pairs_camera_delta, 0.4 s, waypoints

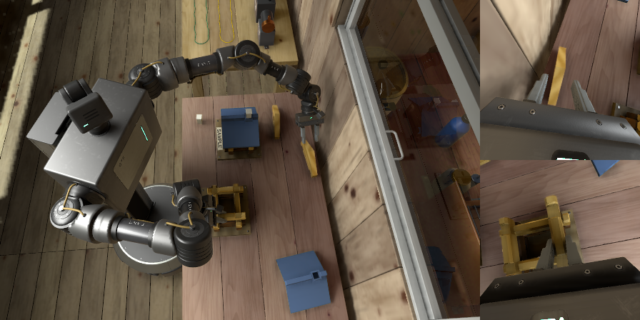R -67 221 1353, 55 34 76, 7 89 -45, 22. L 304 -89 1512, 11 90 43, -98 17 -10, 47. Base. Camera 1428, 1 -44 -90

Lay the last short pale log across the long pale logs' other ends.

R: position x=+1 y=+10 z=+16 rotation rx=+0.0 ry=+0.2 rz=+0.1 grip=-22 | L: position x=+7 y=+39 z=+25 rotation rx=+0.0 ry=-0.1 rz=-0.1 | base forward=+0 left=+0 turn_left=+0.0
